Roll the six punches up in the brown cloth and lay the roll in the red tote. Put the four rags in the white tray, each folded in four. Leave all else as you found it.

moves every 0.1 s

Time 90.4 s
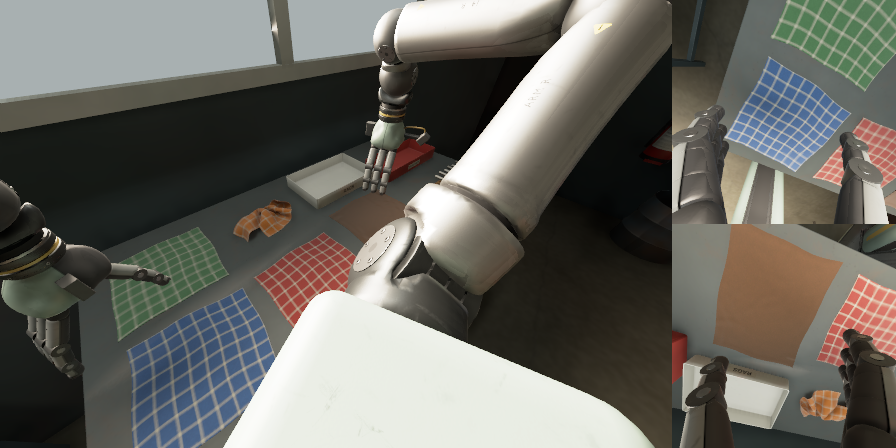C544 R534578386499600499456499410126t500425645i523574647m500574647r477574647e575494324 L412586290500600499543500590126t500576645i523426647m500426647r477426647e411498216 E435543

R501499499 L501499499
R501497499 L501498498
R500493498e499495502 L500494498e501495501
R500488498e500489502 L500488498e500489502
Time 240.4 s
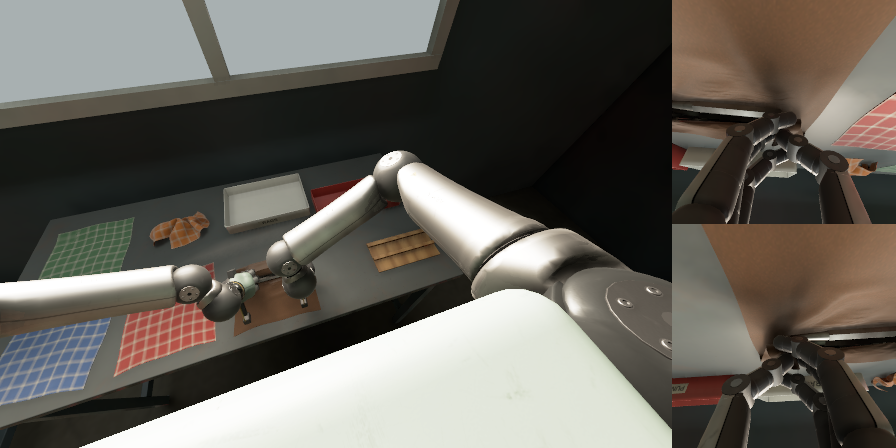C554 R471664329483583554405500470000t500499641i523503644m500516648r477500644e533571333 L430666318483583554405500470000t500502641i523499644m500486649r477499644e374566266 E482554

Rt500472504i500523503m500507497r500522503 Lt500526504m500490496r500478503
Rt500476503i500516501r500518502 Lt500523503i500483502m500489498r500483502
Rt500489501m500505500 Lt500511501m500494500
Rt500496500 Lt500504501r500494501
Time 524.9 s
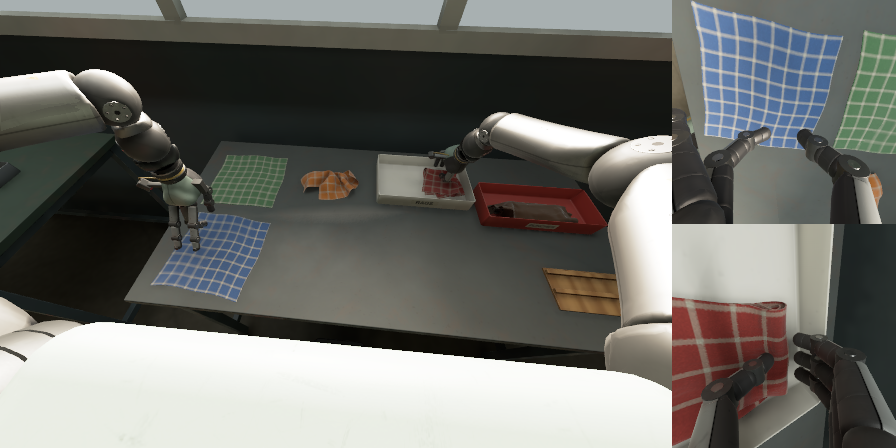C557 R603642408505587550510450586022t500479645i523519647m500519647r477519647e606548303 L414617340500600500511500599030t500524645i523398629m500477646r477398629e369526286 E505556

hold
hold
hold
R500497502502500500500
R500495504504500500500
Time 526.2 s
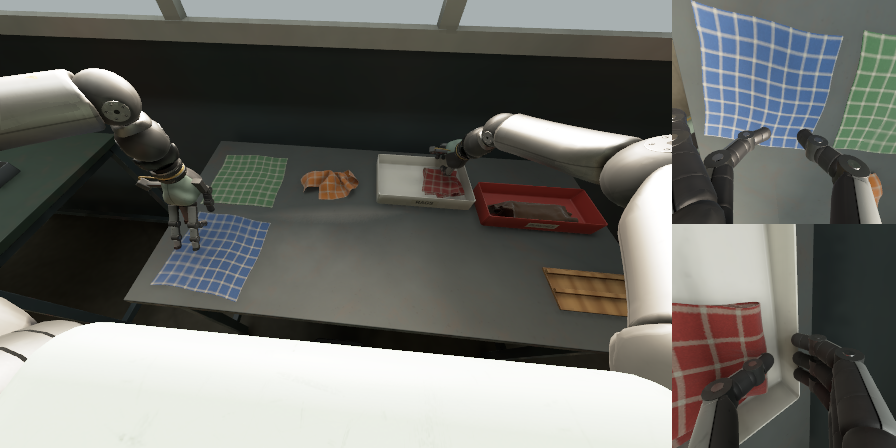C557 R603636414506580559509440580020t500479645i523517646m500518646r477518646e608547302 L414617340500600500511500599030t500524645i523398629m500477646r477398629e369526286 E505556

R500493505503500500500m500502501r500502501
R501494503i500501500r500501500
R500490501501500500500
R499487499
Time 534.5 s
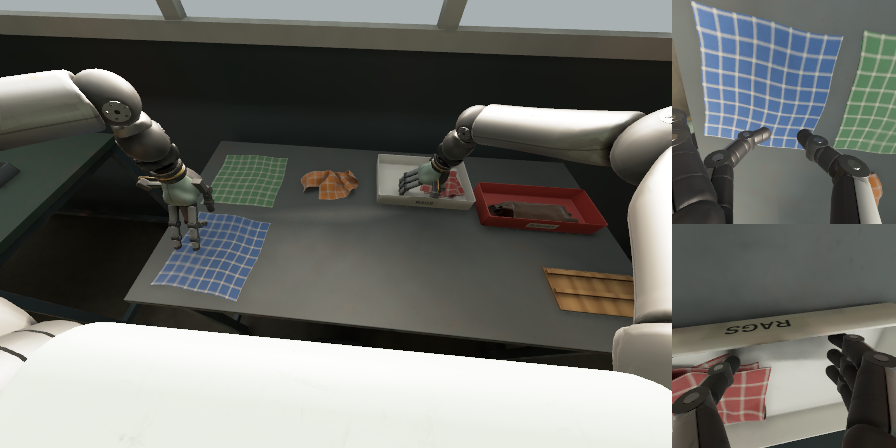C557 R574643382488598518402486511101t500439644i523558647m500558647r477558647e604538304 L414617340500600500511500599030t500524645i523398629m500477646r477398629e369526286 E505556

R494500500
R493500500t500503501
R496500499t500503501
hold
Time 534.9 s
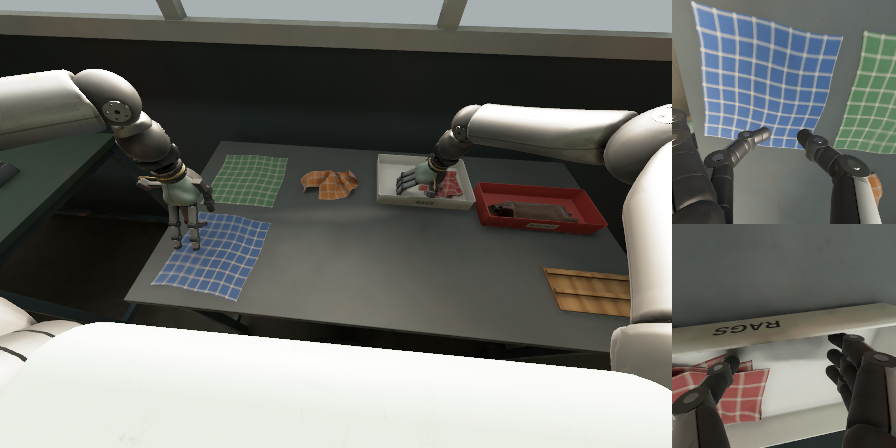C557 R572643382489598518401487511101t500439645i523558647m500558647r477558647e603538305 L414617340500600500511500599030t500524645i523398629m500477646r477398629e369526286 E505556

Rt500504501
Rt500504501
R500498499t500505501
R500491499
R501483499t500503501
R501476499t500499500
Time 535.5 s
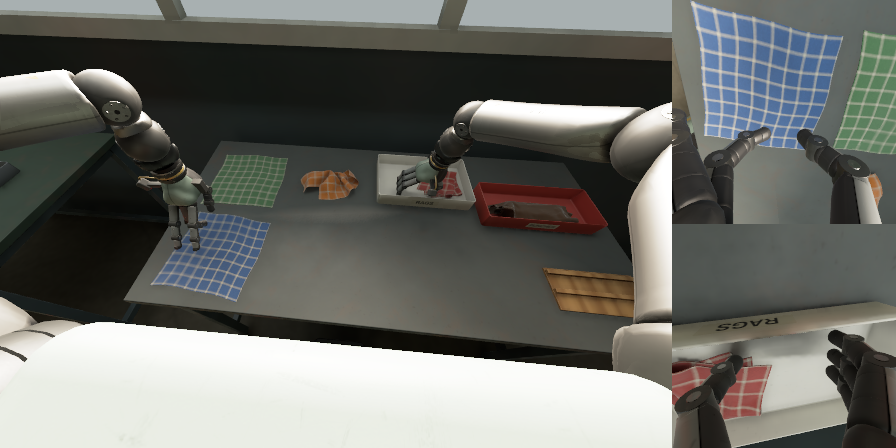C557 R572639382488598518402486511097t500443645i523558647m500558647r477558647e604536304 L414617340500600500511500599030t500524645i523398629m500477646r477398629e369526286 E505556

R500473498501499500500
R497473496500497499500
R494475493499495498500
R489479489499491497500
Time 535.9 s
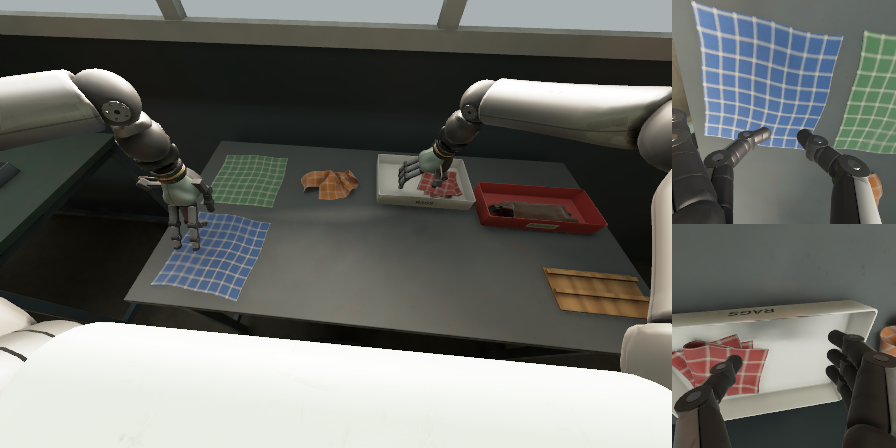C557 R570628381489598518401487507099t500441645i523558647m500558647r477558647e605530303 L414617340500600500511500599030t500524645i523398629m500477646r477398629e369526286 E505556

R486483486498489496500e490482502
R484485484498487495500e488482503
R483486483498486494500
R484487483498486494500
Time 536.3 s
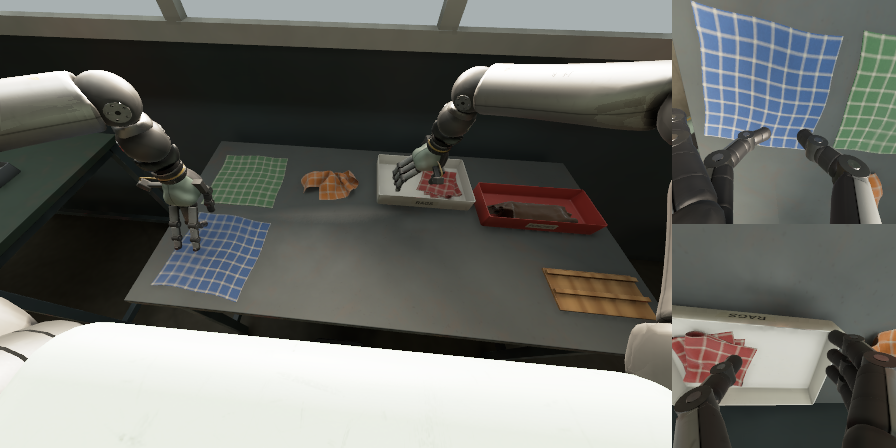C557 R564622375493599514401495488099t500441645i523558647m500558647r477558647e602523303 L414617340500600500511500599030t500524645i523398629m500477646r477398629e369526286 E505556

R483487483498486495500
R484487483498486495500 L501499499
R483487483498486495500
R486489486498488496500
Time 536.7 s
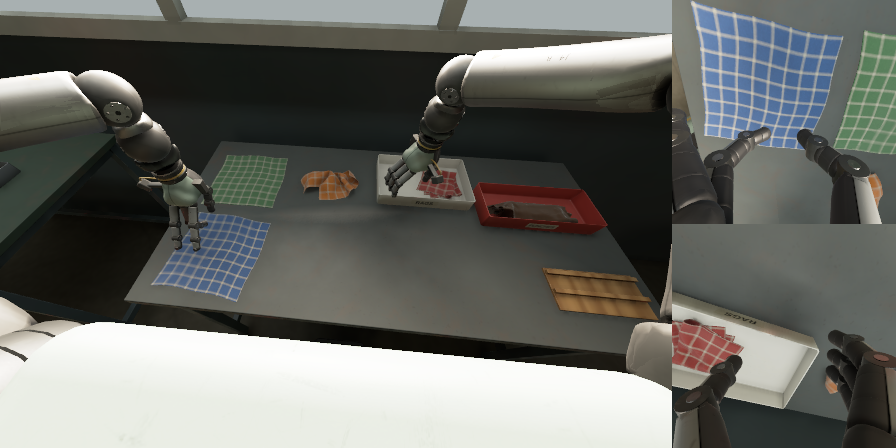C557 R556617368498599510405502468099t500441645i523558647m500558647r477558647e598517303 L414617340500600500511500599030t500524645i523398629m500477646r477398629e369526286 E505556

R489491488498491497500
R495495493499495498500
R499498497
hold
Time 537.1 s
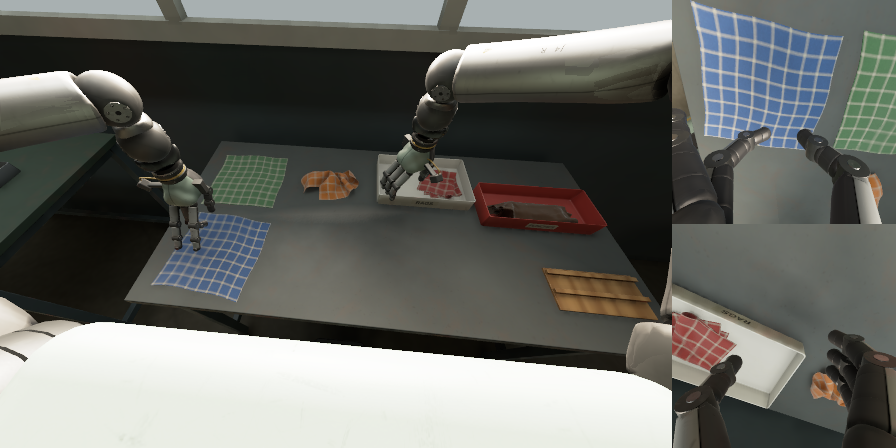C557 R553615365501600509409504459099t500441645i523558647m500558647r477558647e595515303 L414617340500600500511500599030t500524645i523398629m500477646r477398629e369526286 E505556

hold
R504503506501504502500
R507507513502508503500
R510510518502510504500
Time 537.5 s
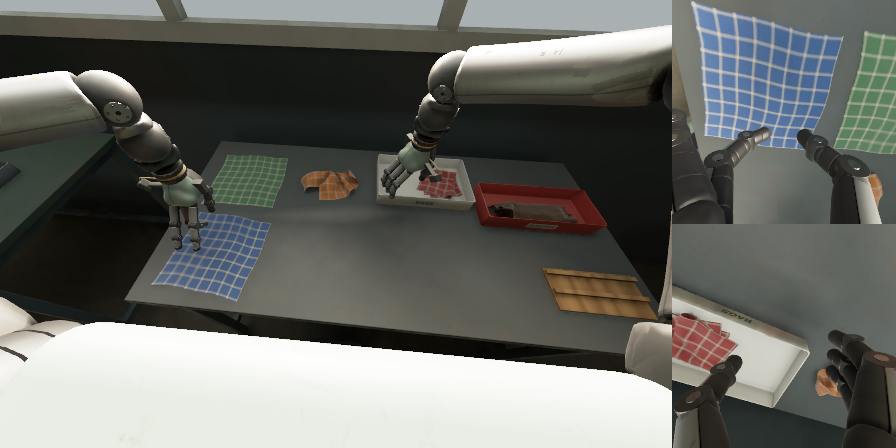C557 R554616368499600510406503465099t500441645i523558647m500558647r477558647e596517304 L414617340500600500511500599030t500524645i523398629m500477646r477398629e369526286 E505556

R510510520502511504500
R510511520502511505500
R510511520503511505500
R511511519503511504500
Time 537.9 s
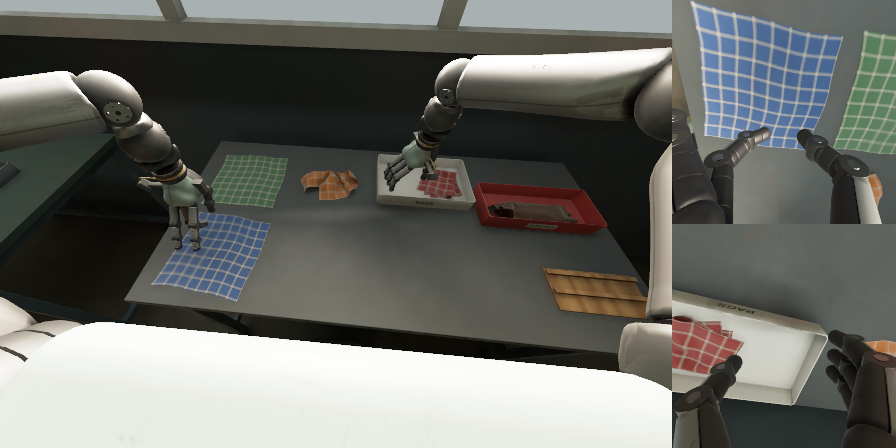C557 R558621377494599513402497481099t500441645i523558647m500558647r477558647e597523305 L414617340500600500511500599030t500524645i523398629m500477646r477398629e369526286 E505556

R510512519502512504500
R510514517502511505500
R510517515502510504500
R510520512501510504500e495517505
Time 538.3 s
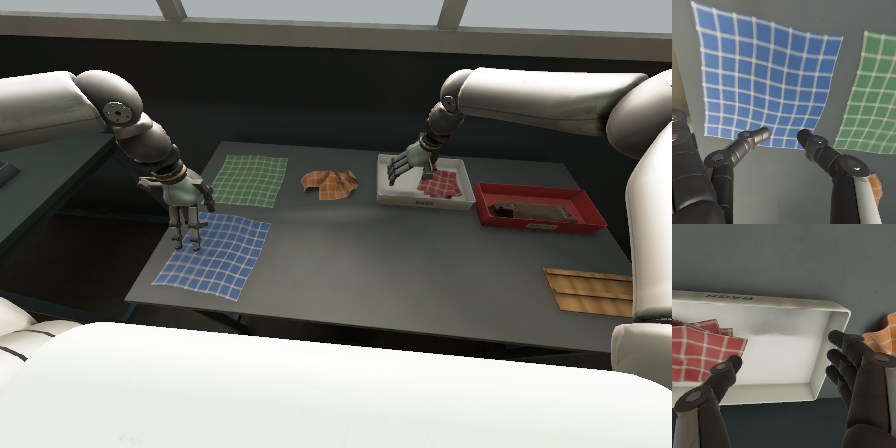C557 R563628385491598517400491497099t500441645i523558647m500558647r477558647e596530307 L414617340500600500511500599030t500524645i523398629m500477646r477398629e369526286 E505556

R508520510501510504500
R507517508501509503500
R506513506501506502500
R504507503500503501500
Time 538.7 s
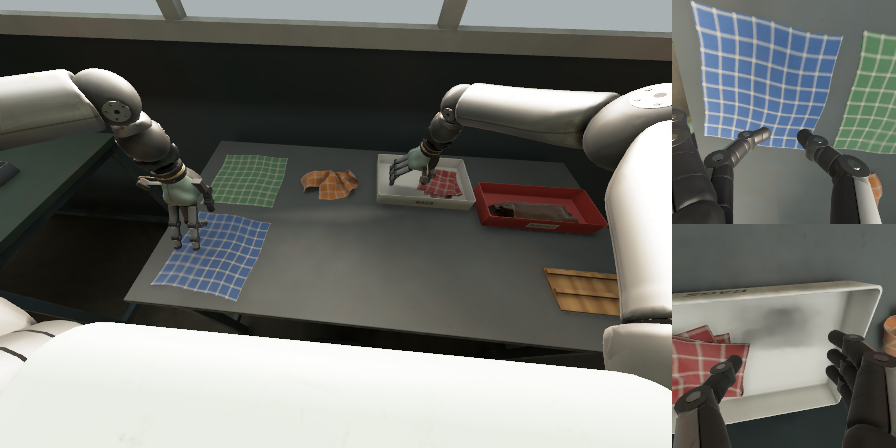C557 R565635389488598519401487509099t500441645i523558647m500558647r477558647e595536309 L414617340500600500511500599030t500524645i523398629m500477646r477398629e369526286 E505556

hold
R500499499
hold
R500500499
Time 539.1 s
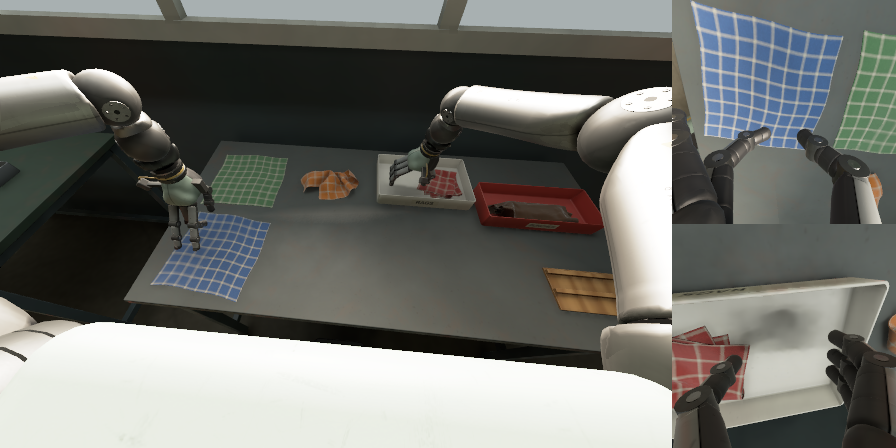C557 R566636390488598518401486510099t500441645i523558647m500558647r477558647e595537309 L414617340500600500511500599030t500524645i523398629m500477646r477398629e369526286 E505556

R499504500
R498507501
R498509501
R497509501
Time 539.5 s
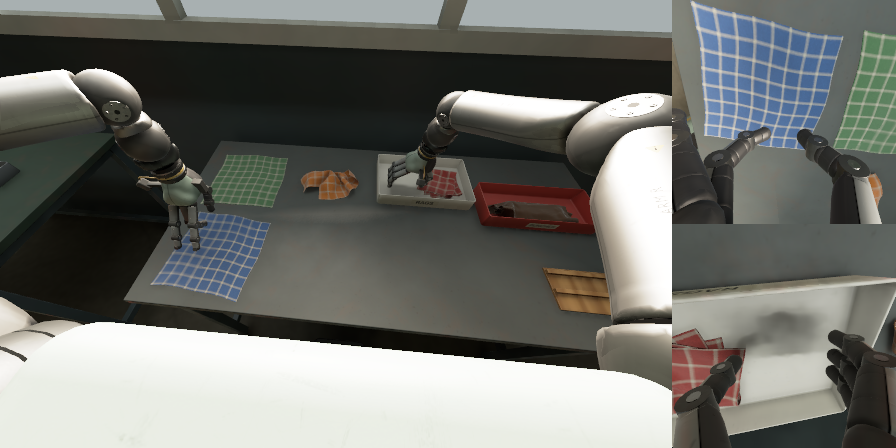C557 R564639391488598518401486510099t500441645i523558647m500558647r477558647e593539310 L414617340500600500511500599030t500524645i523398629m500477646r477398629e369526286 E505556

R498507500
R500505500
R501504499
R501503498
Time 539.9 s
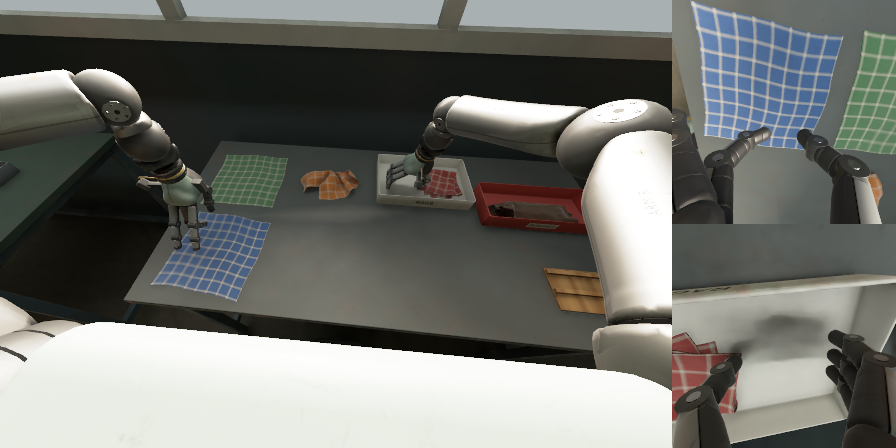C557 R564642391488598518401486510099t500441645i523558647m500558647r477558647e592541310 L414617340500600500511500599030t500524645i523398629m500477646r477398629e369526286 E505556

R501502498
hold
Rt500499500
hold
hold
hold
R501500499t500499499
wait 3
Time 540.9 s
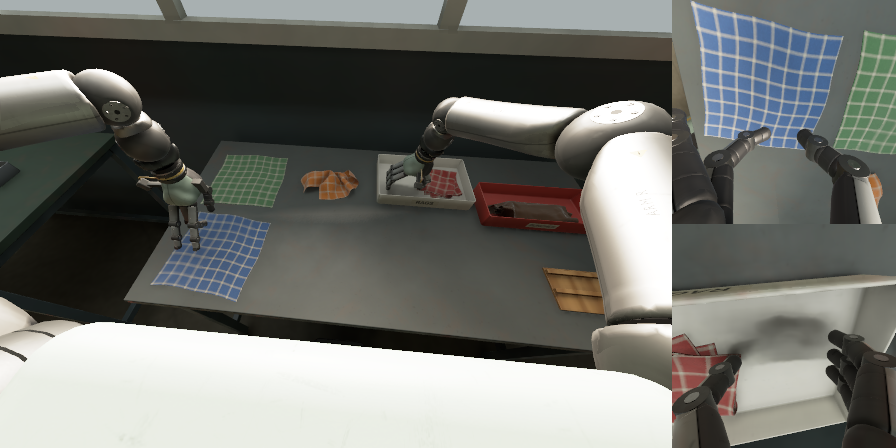C557 R564642391489598518401487510099t500441645i523558647m500558647r477558647e592541311 L414617340500600500511500599030t500524645i523398629m500477646r477398629e369526286 E505556

R502500498t500499500
R504500497
R506500496
R507501496t500498500
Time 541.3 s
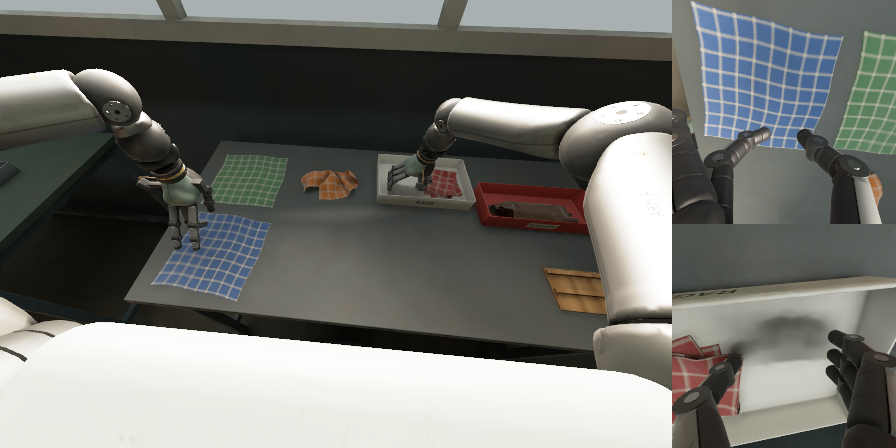C557 R565642391489598518401487510099t500441645i523558647m500558647r477558647e593541310 L414617340500600500511500599030t500524645i523398629m500477646r477398629e369526286 E505556

R507501496
R508501496
R508502496
R508502495t500496500
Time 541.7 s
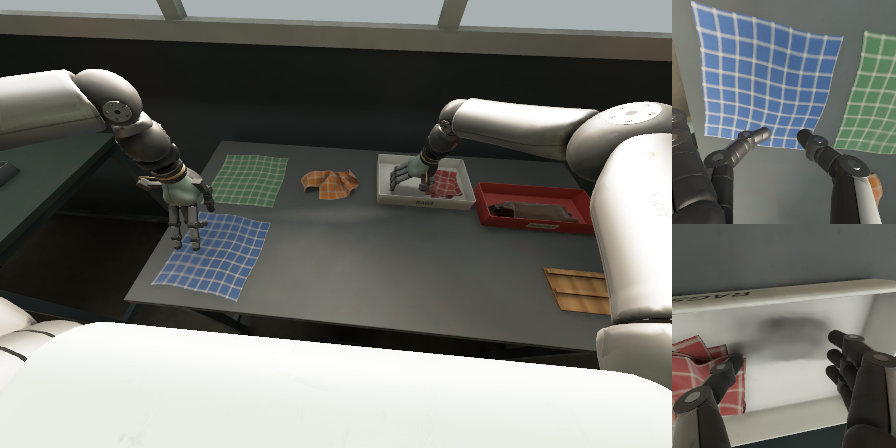C557 R568642390489598519401487510097t500443645i523558647m500558647r477558647e595541309 L415617340500600500511500599030t500524645i523398629m500477646r477398629e369526286 E505556

R507502495
R505502497500501501500t500495500
R503502498
Rt500494499
Rt500493499
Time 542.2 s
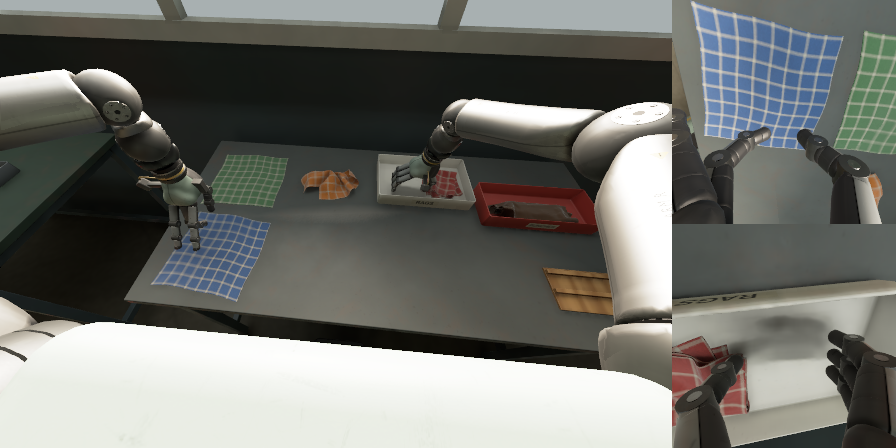C557 R569642389489598519401486510097t500443645i523558647m500558647r477558647e596541309 L415617340500600500511500599030t500524645i523398629m500477646r477398629e369526286 E505556

R502497498
R503488498t500493499
R501476499
R500466498500499500500t500501500
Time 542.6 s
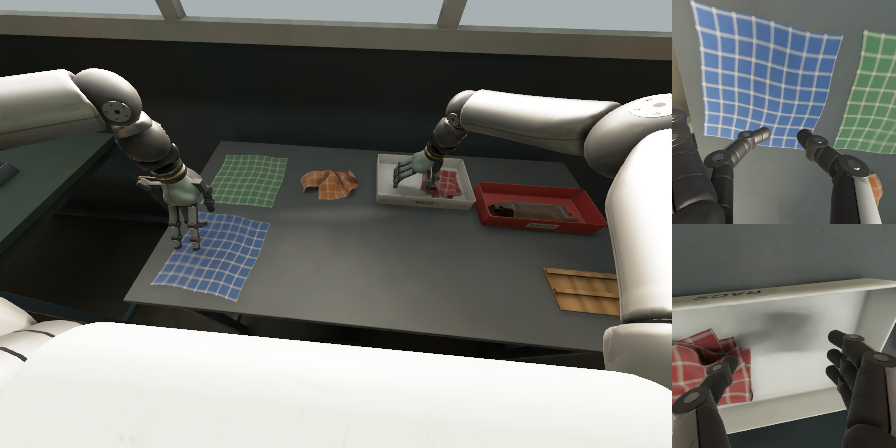C557 R569636389488598519402486511104t500436645i523558647m500558647r477558647e597538308 L414617340500600500511500599030t500524645i523398629m500477646r477398629e369526286 E505556

R495466493500496500500t500503500
R488473487500490499500
R483483482499486498500
R482490480499484497500
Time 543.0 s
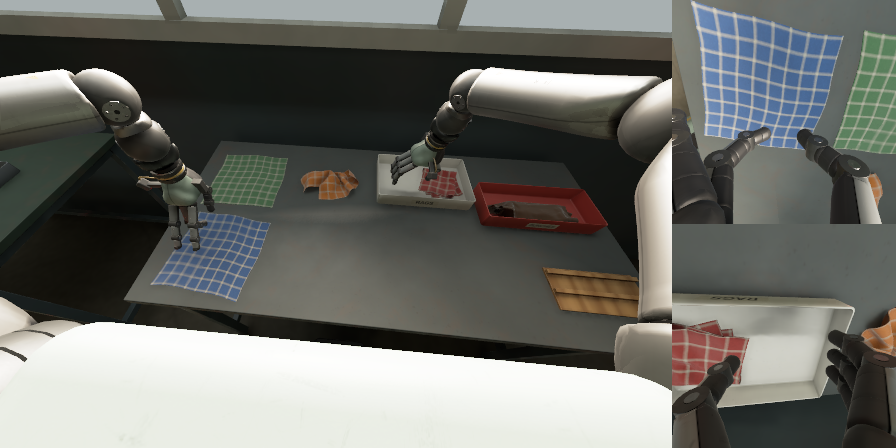C557 R563626383488598517401489495101t500439645i523558647m500558647r477558647e600530306 L414617340500600500511500599030t500524645i523398629m500477646r477398629e369526286 E505556

R481495480499484497500e495488500
R481496480499483498500
R481496480499483498500
R482496481500483498500
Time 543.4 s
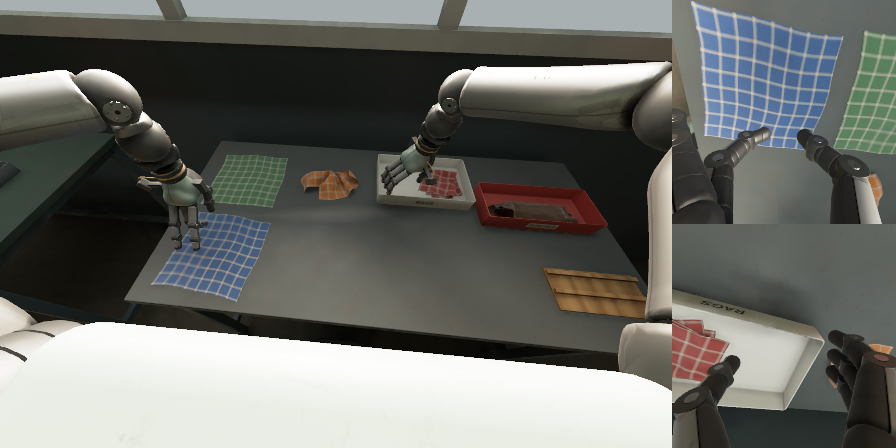C557 R555624375488599512405492470101t500439645i523558647m500558647r477558647e599525305 L414617340500600500511500599030t500524645i523398629m500477646r477398629e369526286 E505556

R482496481500483498500
R482495481499483497500
R482495480499483497500
R482496481499483498500
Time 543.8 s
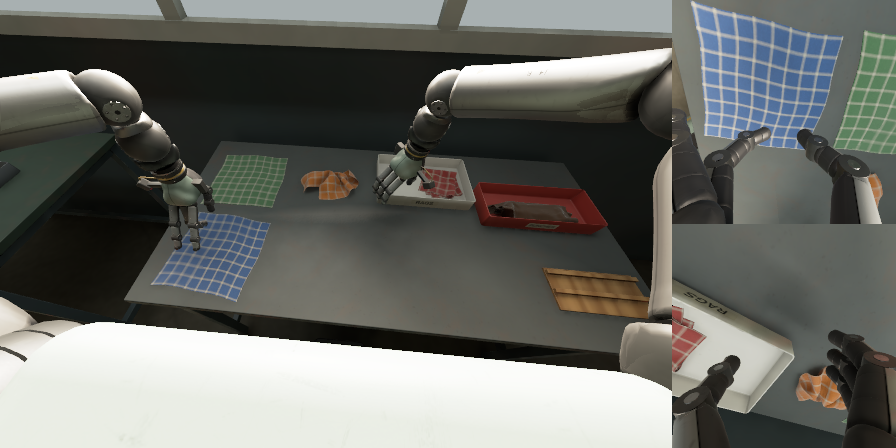C557 R547623367489599509415496447101t500439645i523558647m500558647r477558647e597521305 L414617340500600500511500599030t500524645i523398629m500477646r477398629e369526286 E505556

R483496481499483498500
R483496481499483497500e486490503
R483496481499483497500e486488502
R483496482500484498500
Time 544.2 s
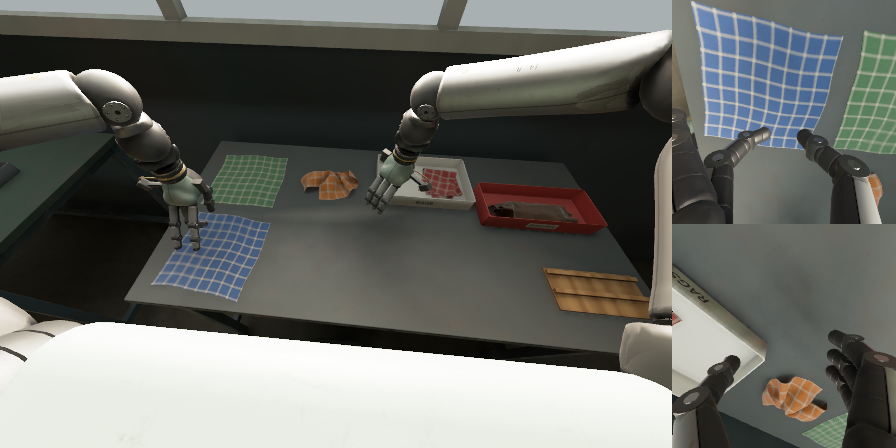C557 R539621360492600505431498427101t500439645i523558647m500558647r477558647e592517306 L414617340500600500511500599030t500524645i523398629m500477646r477398629e369526286 E505556

R482496481500483498500
R482495481499483498500
R482495481499484497500
R482496480499484497500
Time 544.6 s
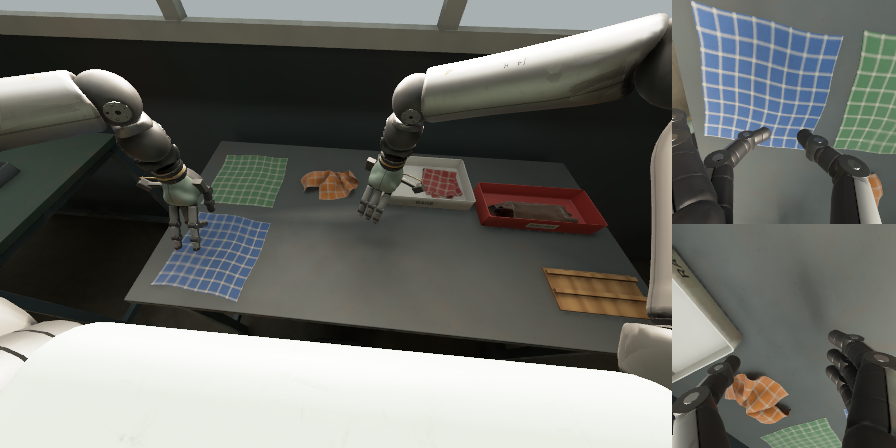C557 R531620352495600503452500412101t500439645i523558647m500558647r477558647e587513306 L414617340500600500511500599030t500524645i523398629m500477646r477398629e369526286 E505556

R482496480500483498500
R482496480500483498500
R482496480499483497500
R481495480499484497500
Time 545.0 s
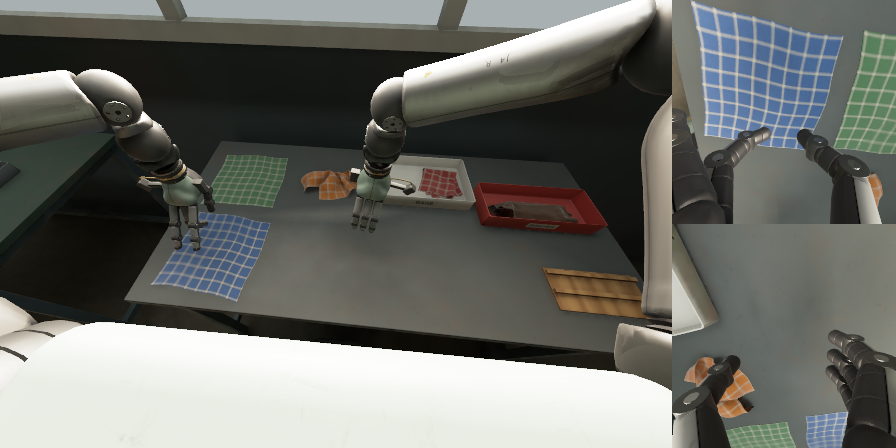C557 R524619345498600501473500404101t500439645i523558647m500558647r477558647e581510307 L414617340500600500511500599030t500524645i523398629m500477646r477398629e369526286 E505556

R483496482499486498500
R487497485500489499500
R493498490500493499500e490495500
Re494497500
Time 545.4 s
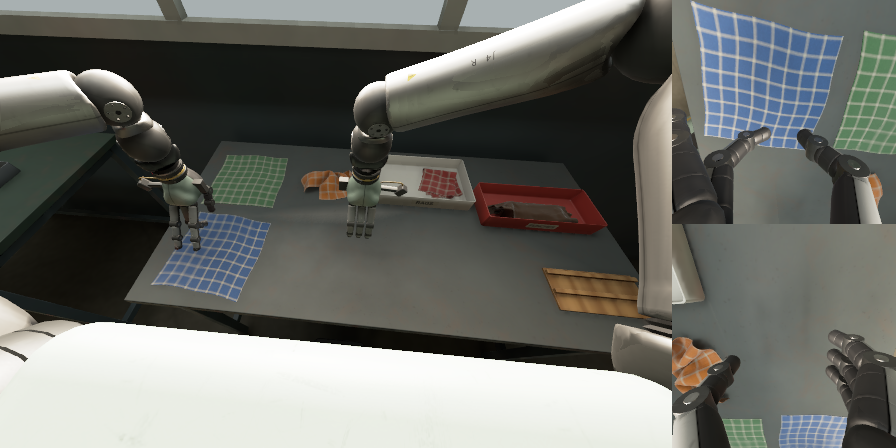C557 R518618339500600500489500401101t500439645i523558647m500558647r477558647e576508307 L415617340500600500511500599030t500524645i523398629m500477646r477398629e369526286 E505556

R501499498
hold
hold
R499501495500502500500t500504501i500497500m500497500r500497500 L510501499500502500500
R497502490500504501500t500508501i500494500m500493500r500494500 L520502499500504500500
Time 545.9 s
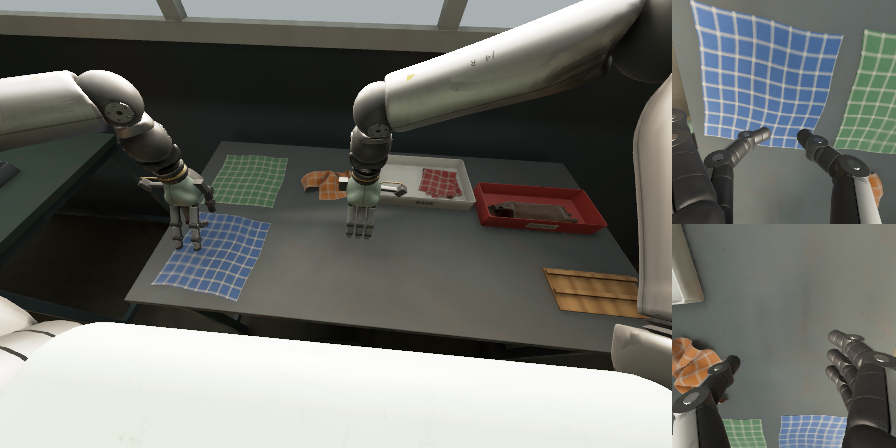C557 R518618338500600500488500401100t500440645i523557647m500558647r477557647e575507307 L416618340500600500512500599030t500524645i523398629m500477646r477398629e370525287 E505556

R496504486500505501500t500511500i500491500m500490500r500491500 L528503500500506500500
R496504484500506500500t500511500i500489500m500489500r500489500 L532504501500506500500
R495505483500507500500i500489500m500489500r500489500 L533505501500507500500
R495505484500507500500t500506500i500489500m500488500r500489500 L533506500500507500500
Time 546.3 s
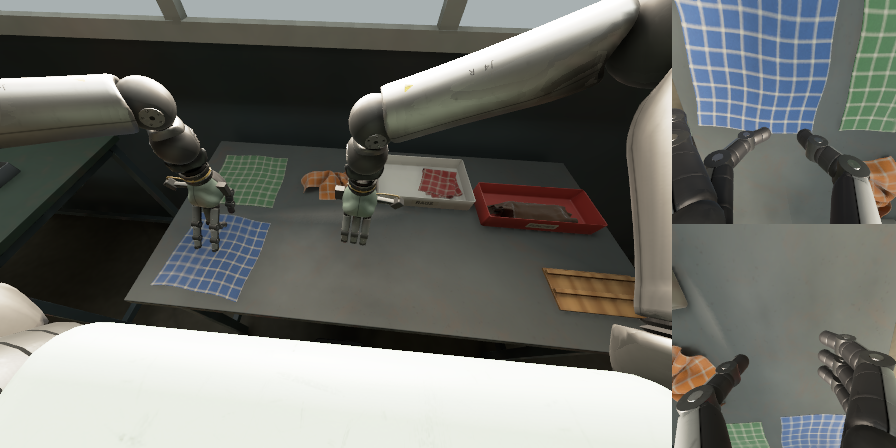C557 R515620332500600500479500402078t500450645i523546647m500546647r477546647e575509308 L429620340500600500521500598030t500524645i523398629m500477646r477398629e376524295 E505556

R495505483500507500500t500505500i500489500m500488500r500488500 L533505500500507500500e521493522
R495504483500507500500t500507500i500488500m500488500r500488500 L533504500500507499500
R495504483500507500500t500508500i500488500m500488500r500488500 L533504500500507500500
R495505483500507500500t500509500i500488500m500488500r500488500 L533505500500507500500
